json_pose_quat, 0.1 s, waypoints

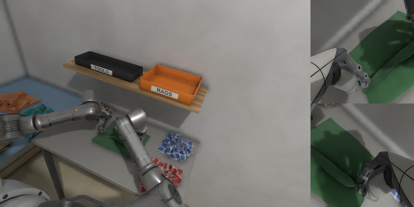R 640 -93 40, -27 -2 -96, 96 9 -28, 0, tips 18 44 132, 25 59 134, 7 58 134, -11 55 131. L 638 111 40, -28 3 -96, -96 10 28, 0, tips 18 -45 135, 27 -49 134, 8 -55 136, -12 -51 131. Base. Camera 62 -352 752, 78 25 -57, 38 -91 13
{"right": {"position": [0.640, -0.093, 0.040], "rotation": [0.094, -0.668, -0.731, 0.102], "gripper": 0.000, "thumb": [0.018, 0.044, 0.132], "index": [0.025, 0.059, 0.134], "middle": [0.007, 0.058, 0.134], "ring": [-0.011, 0.055, 0.131]}, "left": {"position": [0.638, 0.111, 0.040], "rotation": [0.093, 0.663, -0.735, -0.105], "gripper": 0.000, "thumb": [0.018, -0.045, 0.135], "index": [0.027, -0.049, 0.134], "middle": [0.008, -0.055, 0.136], "ring": [-0.012, -0.051, 0.131]}, "base": [0.000, 0.000, 0.000]}

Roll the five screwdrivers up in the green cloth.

{"right": {"position": [0.640, -0.093, 0.039], "rotation": [0.093, -0.668, -0.732, 0.098], "thumb": [0.018, 0.050, 0.130], "index": [0.024, 0.056, 0.133], "middle": [0.007, 0.060, 0.134], "ring": [-0.012, 0.059, 0.132]}, "left": {"rotation": [0.090, 0.663, -0.736, -0.102], "thumb": [0.020, -0.067, 0.125], "index": [0.022, -0.042, 0.130], "middle": [0.006, -0.049, 0.132], "ring": [-0.012, -0.056, 0.133]}, "base": [0.000, 0.000, 0.001]}
